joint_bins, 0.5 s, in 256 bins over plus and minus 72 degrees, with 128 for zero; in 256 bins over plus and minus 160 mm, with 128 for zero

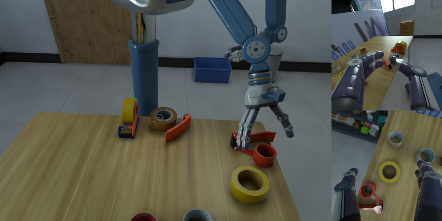R joints 107 -2 55 148 25 -38, 793 -257 219, 49 -22 -84, -40 -91 0, 126, tips 0 -75 145, 12 74 147, -12 74 147. L joints 111 1 95 74 -81 -90, 470 4 269, -21 -96 -21, -93 26 -25, 14, tips 0 16 145, 12 -14 146, -12 -15 146. Torso joints 795. Camera 969 -777 671, -60 53 -60, 66 75 1

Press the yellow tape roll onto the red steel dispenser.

127 128 127 127 128 130 255 128 128 128 128 128 128 128 128 128 128 128 128 128 128 128 28 128 128 128 128 128 128 128 128 128 97
